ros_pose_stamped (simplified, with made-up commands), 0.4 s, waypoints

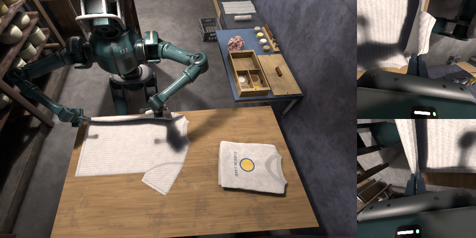R 307 -272 71, -43 0 -90, 90 -1 -43, 4. L 351 222 169, -43 1 -90, -90 1 43, 4. Base. Camera 966 311 1060, -52 2 -85, 7 100 -3
right_pose: {position: {x: 0.3072, y: -0.2722, z: 0.0709}, orientation: {x: -0.693, y: -0.686, z: 0.156, w: 0.157}}
right_gripper: {position: 0.0044}
left_pose: {position: {x: 0.3514, y: 0.2225, z: 0.1692}, orientation: {x: 0.685, y: -0.695, z: -0.157, w: 0.155}}
left_gripper: {position: 0.0035}
base: {forward: 0.0000, left: 0.0000, turn_left: 0.000}

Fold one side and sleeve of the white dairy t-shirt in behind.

right_pose: {position: {x: 0.2783, y: -0.2761, z: 0.0707}, orientation: {x: -0.693, y: -0.686, z: 0.157, w: 0.158}}
right_gripper: {position: 0.0059}
left_pose: {position: {x: 0.3228, y: 0.2197, z: 0.1690}, orientation: {x: 0.684, y: -0.695, z: -0.157, w: 0.156}}
left_gripper: {position: 0.0060}
base: {forward: 0.0284, left: 0.0039, turn_left: 0.000}
